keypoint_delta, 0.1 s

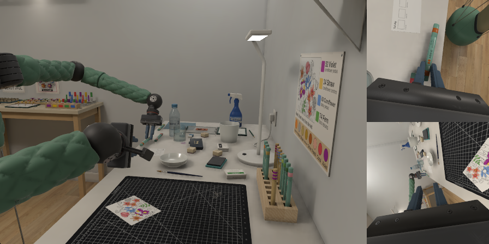R -143 252 782, 16 34 93, -5 94 -34, 28. L -185 425 1496, -11 87 -49, -97 0 23, 15. Base. Camera 457, 0 22 97, 100 0 0

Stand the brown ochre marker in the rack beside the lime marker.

R500500500 L514483477514500497485500504 B500500500
